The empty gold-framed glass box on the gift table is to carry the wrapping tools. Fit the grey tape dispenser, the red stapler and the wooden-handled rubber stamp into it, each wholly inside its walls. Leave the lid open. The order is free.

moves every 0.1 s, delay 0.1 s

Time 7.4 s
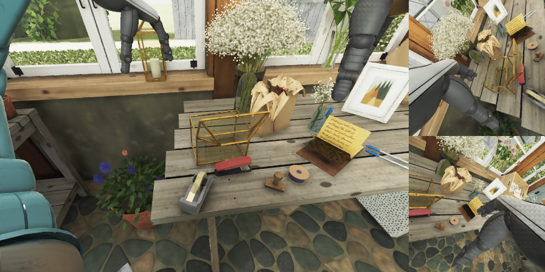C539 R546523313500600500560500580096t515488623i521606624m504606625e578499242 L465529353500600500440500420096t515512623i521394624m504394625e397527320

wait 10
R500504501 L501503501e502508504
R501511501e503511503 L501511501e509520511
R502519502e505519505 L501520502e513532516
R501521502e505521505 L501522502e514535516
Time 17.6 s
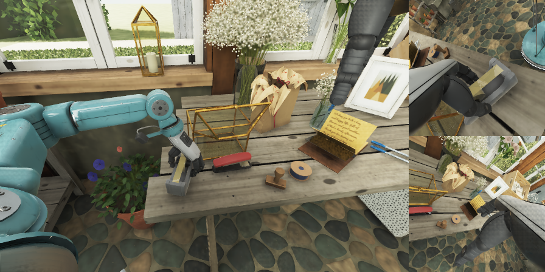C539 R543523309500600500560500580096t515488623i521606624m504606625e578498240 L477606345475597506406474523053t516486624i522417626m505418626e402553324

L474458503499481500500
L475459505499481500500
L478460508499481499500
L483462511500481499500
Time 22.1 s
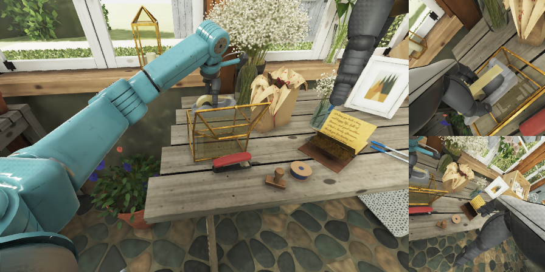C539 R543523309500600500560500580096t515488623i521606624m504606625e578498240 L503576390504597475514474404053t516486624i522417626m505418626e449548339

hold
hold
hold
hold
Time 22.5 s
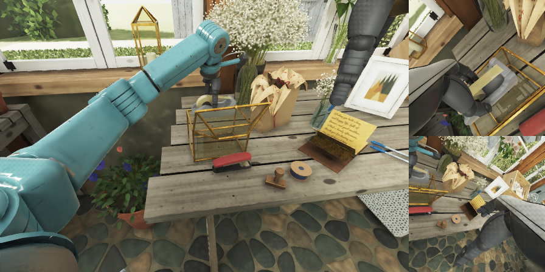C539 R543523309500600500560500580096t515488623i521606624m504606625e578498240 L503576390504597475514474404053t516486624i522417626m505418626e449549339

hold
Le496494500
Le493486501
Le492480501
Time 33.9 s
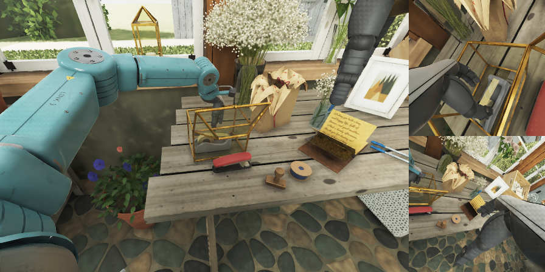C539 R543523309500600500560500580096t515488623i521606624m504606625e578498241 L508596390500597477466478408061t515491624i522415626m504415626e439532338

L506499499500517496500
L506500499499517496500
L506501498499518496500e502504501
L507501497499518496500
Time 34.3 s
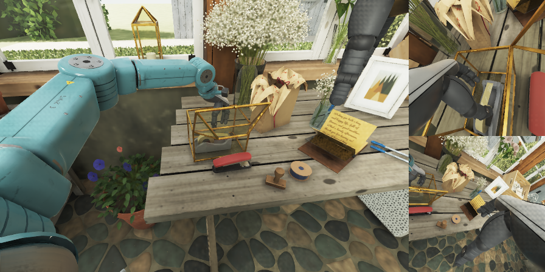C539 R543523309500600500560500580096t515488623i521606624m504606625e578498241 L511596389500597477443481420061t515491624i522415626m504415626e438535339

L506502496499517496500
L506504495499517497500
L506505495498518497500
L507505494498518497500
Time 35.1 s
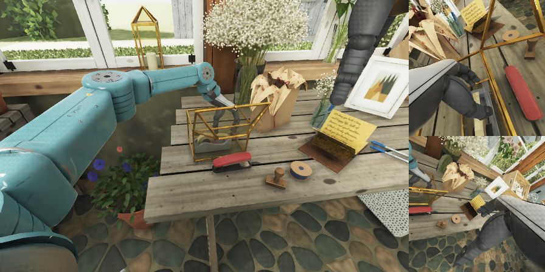C539 R543523309500600500560500580096t515488623i521606624m504606625e578498241 L516600385495596472409484461061t515491624i522415626m504415626e446543339

L505519495498515499500
L504526496498512499500
L503529497498507499500
L501528499499503500500
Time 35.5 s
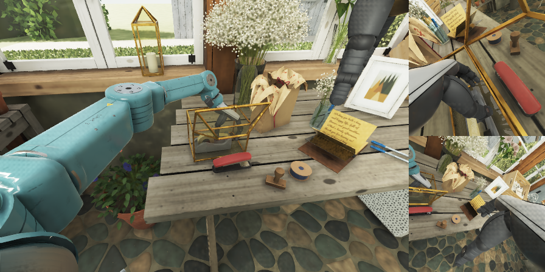C539 R543523309500600500560500580096t515488623i521606624m504606625e578498241 L518608382492595470403485480061t515491624i522415626m504415626e455549339

L500524500
L500519500501500500500
L499510502502501499500
L498502505504502499500
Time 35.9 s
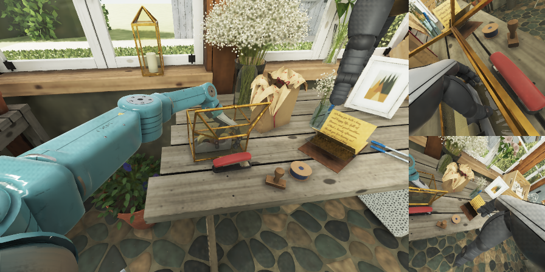C539 R543523309500600500560500580096t515488623i521606624m504606625e578498241 L518618382492595470403486482061t515491624i522415626m504415626e460555337

L498499507504503498500
L498499508504503498500
L497499507504503497500t496501500
L497498507505503497500t495501500
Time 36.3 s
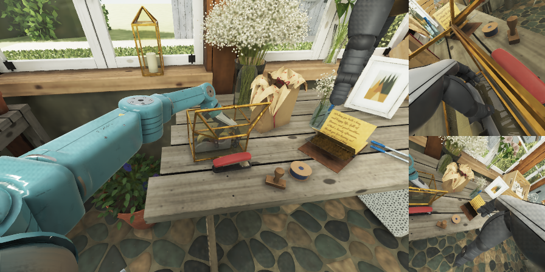C539 R543523309500600500560500580096t515488623i521606624m504606625e578498241 L518618385493597476402489485060t519491624i522415626m504415626e460556337

L496498508505503497500t494501500
L497499508505503498500t493501500
L497499508504503498500
L497499508504503497500t493501500
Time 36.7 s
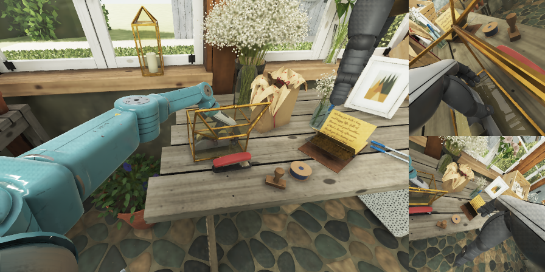C539 R543523309500600500560500580096t515488623i521606624m504606625e578498241 L517617388496598483401494488060t517491625i522415626m504415626e458556337

L497499507504503497500
L496499508505503497500t494502499
L496499508505503497500
L496499508504503497500
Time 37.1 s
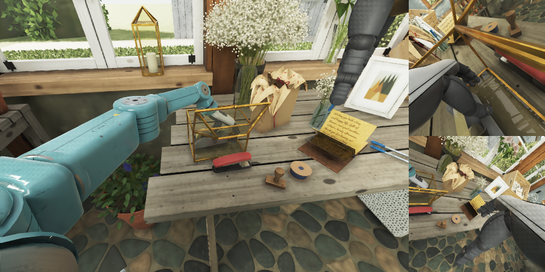C539 R543523309500600500560500580096t515488623i521606624m504606625e578498241 L516617391500599489400499492060t515490625i522415626m504415626e457556337

L496499507504503497500
L497499506504503497500
hold
hold
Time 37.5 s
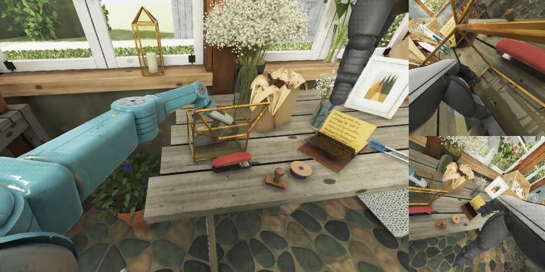C539 R543523309500600500560500580096t515488623i521606624m504606625e578498241 L516616394503600494400503495062t516493624i522415626m504415626e456557338

Lt494500500
L499500502t493499500
hold
Lt493498500
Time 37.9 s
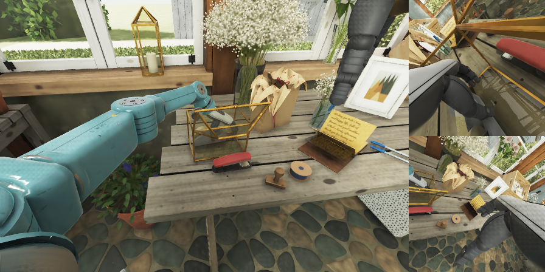C539 R543523309500600500560500580096t515488623i521606624m504606625e578498241 L515616394503600495400503495063t516493625i522415626m504415626e456557338

Lt492498499
Lt492497499
hold
Lt492497499
Lt492497499
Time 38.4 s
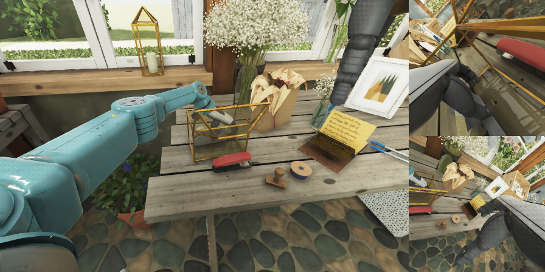C539 R543523309500600500560500580096t515488623i521606624m504606625e578498241 L515616394503600495400503495062t516493624i522415626m504415626e456557338

Lt492496499
hold
hold
Lt491497500
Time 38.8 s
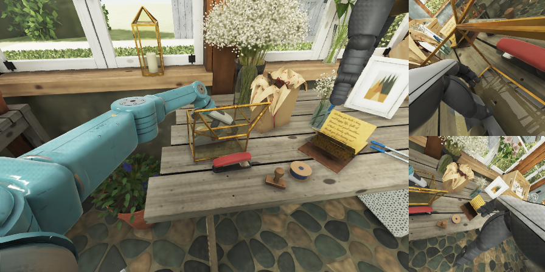C539 R543523309500600500560500580096t515488623i521606624m504606625e578498241 L515616394503600495400503495061t516492624i522415626m504415626e456557338

hold
Lt491496500
Lt491496499
hold
Lt491496499
Lt491496499
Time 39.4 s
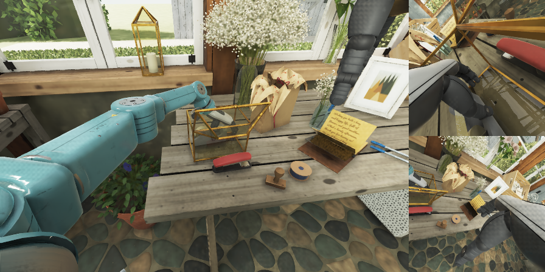C539 R543523309500600500560500580096t515488623i521606624m504606625e578498241 L515616394503600495400503495061t516492624i522415626m504415626e456557338

hold
hold
Lt491496499
hold
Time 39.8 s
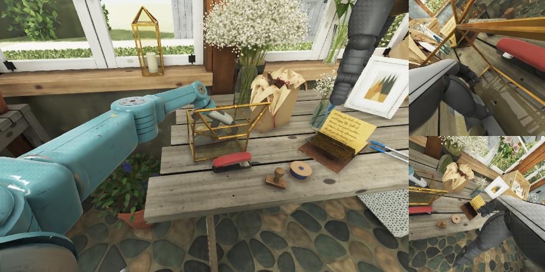C539 R543523309500600500560500580096t515488623i521606624m504606625e578498241 L515616394503600495400503495061t515491624i522415626m504415626e456557338

hold
hold
hold
Lt494497500
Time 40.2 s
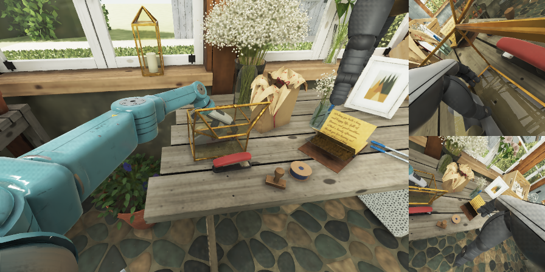C539 R543523309500600500560500580096t515488623i521606624m504606625e578498241 L515616394504600495400503495060t513490624i522415626m504415626e456557338

Lt495497500
hold
R501500500 L501498500t496498500
R505500496 L501490497e489491503
R508500492e508496490 L500480494e480485504
R510500490e509494488 L499469495t499500500
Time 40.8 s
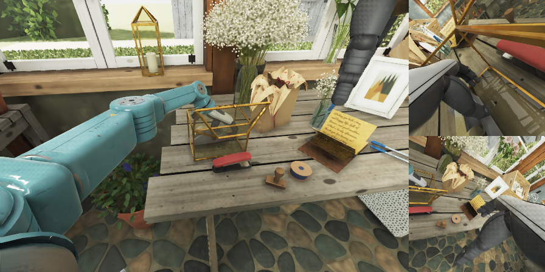C539 R544523309500600500560500580096t515488623i521606624m504606625e578498240 L515615393504600495400503496058t511489625i522415626m504415626e454556338

R509500490e509494487 L499461497t503502500
R510501491e508496489 L499453499t505502500
R510500491e508496488 L500448499
R510500491e507495487 L502445495t503501500
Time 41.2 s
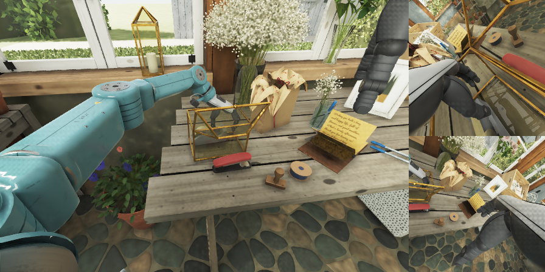C539 R548523305500600500560500580096t515488623i521606624m504606625e582496235 L515599392504600495400503496059t512490625i522415626m504415626e448547339

R510500491e507495487 L505446490500501499500
R510500491 L509449483501502499500
R509500491 L512451477502503498500
R509500491 L513453473502503498500
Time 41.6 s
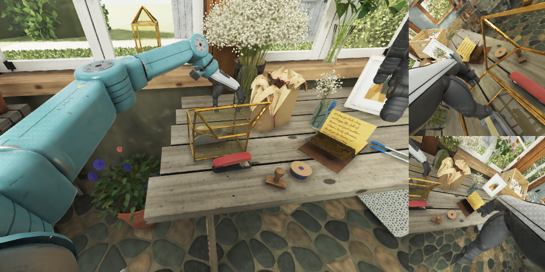C539 R552523301500600500560500580096t515488623i521606624m504606625e586495229 L517576388504600496400504497060t515491625i522415626m504415626e445537339

R510500491 L514454472502503498500
R510500491 L515456470502502499500e495478495
R510500490 L517461465502502500500e497478495
R509500490 L520470459502502501500e499481495
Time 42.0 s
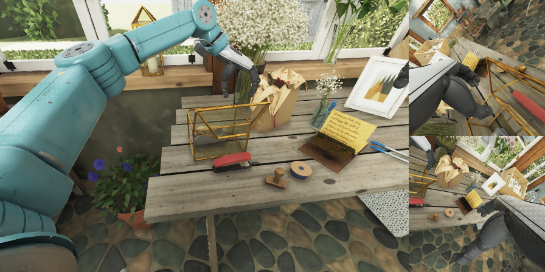C539 R557523297500600500560500580096t515488623i521606624m504606625e590495225 L523557376507600499400507501060t515491625i522415626m504415626e442528338

R510500491 L523483455503501503500e503485497
R510500491 L524499454503501505500e506487496
R509500490 L524516455503501506500
R510500491 L526529463504504506500
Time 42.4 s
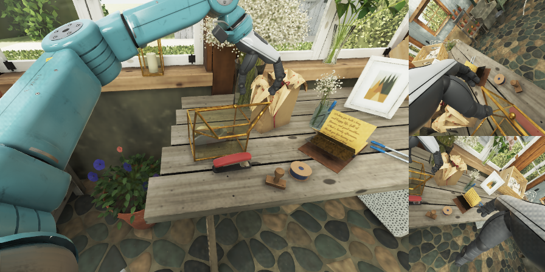C539 R561523293500600500560500580096t515488623i521606624m504606625e593496222 L532549358502600504400502503060t515491625i522415626m504415626e443521336

R510500491 L527538472504508506500
R510500491 L526545482504511505500
R510500491 L525549489505513503500e526515502
R509500491 L524550494505513502500
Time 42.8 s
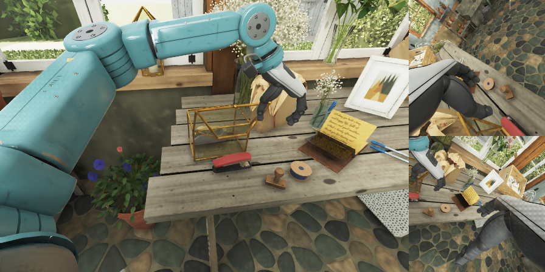C539 R565523289500600500560500580096t515488623i521606624m504606625e597498217 L543564346494599510401493513060t515491625i522415626m504415626e452523337

R509500491 L523548497505513502500
R510500491 L520546498504512502500
R510500491 L517542499504511501500
R509500491 L512537499503508500500
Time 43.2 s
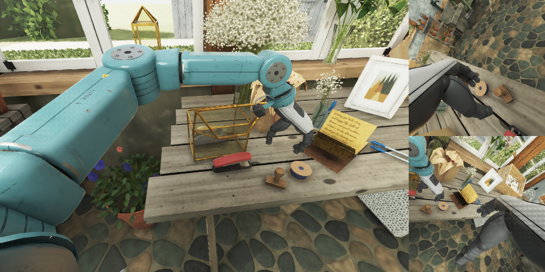C539 R569523285500600500560500580096t515488623i521606624m504606625e600499213 L552585344493598518406488531060t515491625i522415626m504415626e463532337

R509499491 L507532499502504500500e510515499
R509500491 L503526500501502500500e506510499
R509500491 L501519501
L500510500
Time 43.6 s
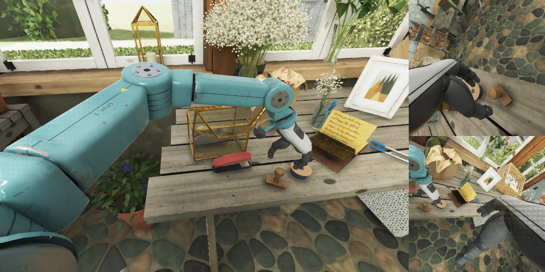C539 R573523281500600500560500580096t515488623i521606624m504606625e602501209 L556599344494597521408486538060t515491625i522415626m504415626e468539336

R502500498
L500500500
R500500500
hold
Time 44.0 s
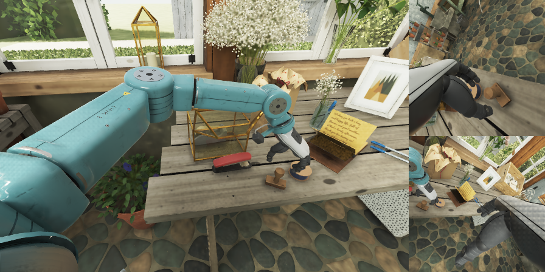C539 R574523280500600500560500580096t515488623i521606624m504606625e603501207 L556602344494597521409486538060t515491625i522415626m504415626e468541336

L500500500
hold
hold
hold
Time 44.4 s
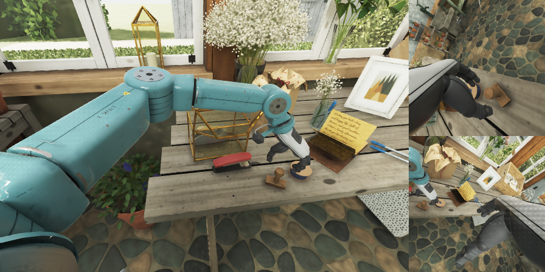C539 R574523280500600500560500580096t515488623i521606624m504606625e603501207 L556602344494597522409486538060t515491625i522415626m504415626e468541336

hold
hold
hold
hold
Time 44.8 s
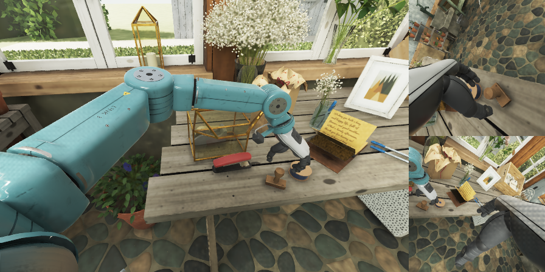C539 R574523280500600500560500580096t515488623i521606624m504606625e603501207 L556602344494597521409486538060t515491625i522415626m504415626e468541336

hold
hold
hold
hold
L500501500m500501500
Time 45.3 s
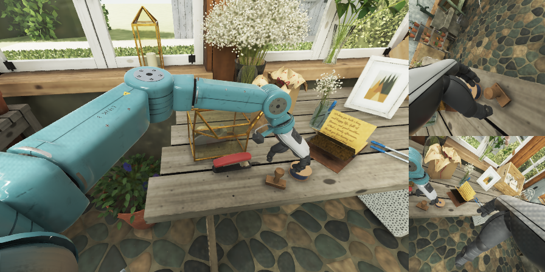C539 R574523280500600500560500580096t515488623i521606624m504606625e603501207 L556602344494597521409486538060t515491625i522415626m504415626e468541336

L501506500t500496500i500505500m500505500
L501513500
L501516500t500495500i500505500m500505500
L500515500m500502500
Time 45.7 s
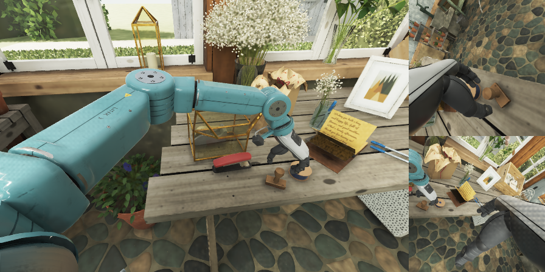C539 R574523280500600500560500580096t515488623i521606624m504606625e603501207 L557604344494598521409486538054t515488625i522419626m504419626e469542336

L500512500t501487499i499509499m500505499
L500510500t500499500i500502500m500501500
Li500498500
Li500496500
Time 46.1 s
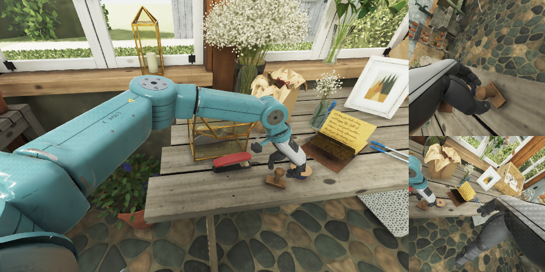C539 R574523280500600500560500580096t515488623i521606624m504606625e603501207 L557609344494597522409486538040t516480624i521426625m505423625e469545336

hold
hold
hold
hold
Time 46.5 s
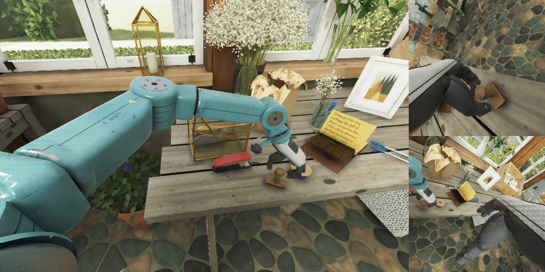C539 R574523280500600500560500580096t515488623i521606624m504606625e603501207 L557610344494597522409486538048t515485625i521422625m505422626e469545336

hold
hold
hold
hold
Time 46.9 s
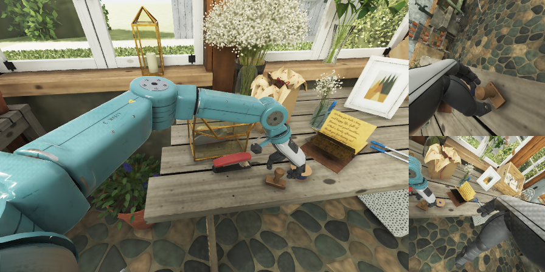C539 R574523280500600500560500580096t515488623i521606624m504606625e603501207 L557610344494597522409486538048t515485625i521422625m505422626e469545336

Lt500495500i500504501m500505500
Lt500494500m500506500
Lt500494500i500505500m500506500
Lt500495500i500507500m500506500
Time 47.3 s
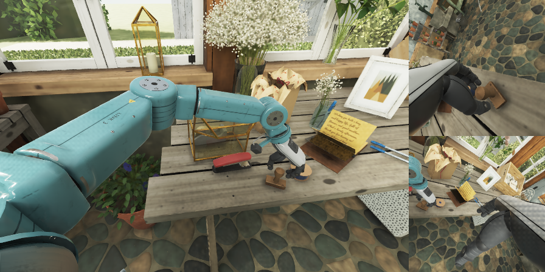C539 R574523280500600500560500580096t515488623i521606624m504606625e603501207 L557610344494597522409486538039t515481625i521425626m505427626e469545336

Lt500495500i500507500m500506500
Lt500495500i500506500m500506500
Lt500495500i500507500m500506500
Lt500495500i500507500m500506500
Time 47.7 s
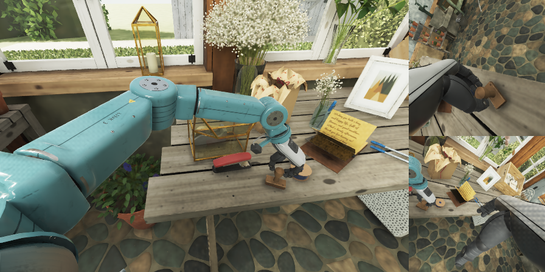C539 R574523280500600500560500580096t515488623i521606624m504606625e603501207 L557610344494597522409486538026t515475625i521433626m505434626e469545336

Lt500499499i500502499m500506499
Lt500495499i500505499m500502499
L500501500t501479494i499514495m500505497
Lt503466487i499522492m500509495
